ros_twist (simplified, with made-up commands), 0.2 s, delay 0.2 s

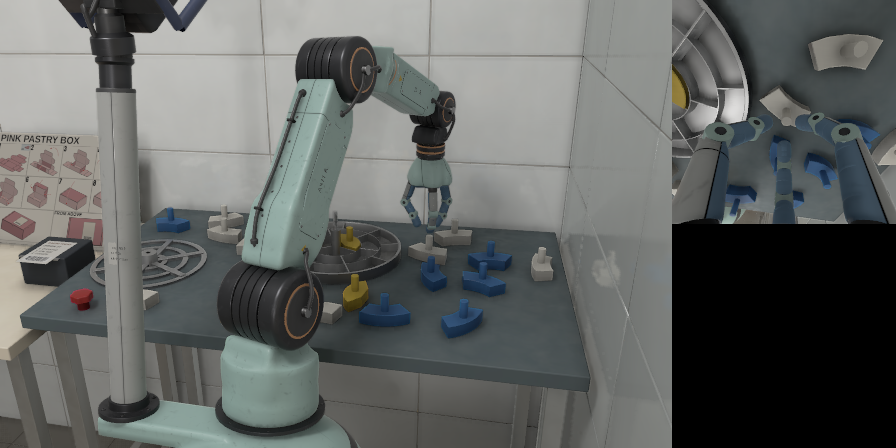R 475 -180 87, 0 0 -100, -24 -97 0, 31, tips 0 -23 147, 20 12 147, -20 12 146. Base. Camera -802 -294 600, 90 23 -37, 23 -97 -2

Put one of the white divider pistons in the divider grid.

twist: {linear: {x: 0.000, y: -0.002, z: -0.008}, angular: {x: 0.02, y: 0.00, z: 0.01}}
gripper: {position: 0.031}
thumb: {thumb_x: 0.000, thumb_y: 0.000, thumb_z: 0.000}
index: {index_x: 0.000, index_y: 0.000, index_z: 0.000}
middle: {middle_x: 0.000, middle_y: 0.000, middle_z: 0.000}
cmd_vel: {linear: {x: 0.000, y: 0.000}, angular: {z: 0.00}}
